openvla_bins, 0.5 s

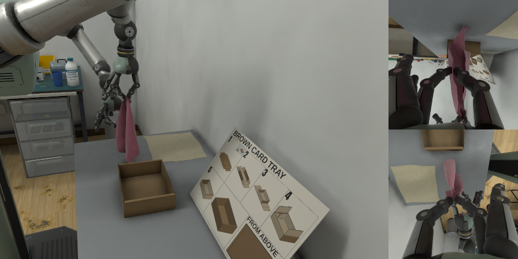R -260 -135 1036, -10 89 44, -92 9 -38, 1, tips 0 -9 146, 23 83 143, 0 9 149, -23 78 145. L -332 -26 1154, 31 82 -47, 92 -14 36, 0, tips 0 8 146, 23 -82 143, 0 -7 148, -23 -81 144. Base. Camera 670, 8 -89 -45

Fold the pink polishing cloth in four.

137 133 132 128 129 127 0 128 128 128 128 128 128 128 128 128 128 128 128 131 101 152 170 122 145 1 128 128 128 128 130 129 128 128 128 128 130 129 128 128 128
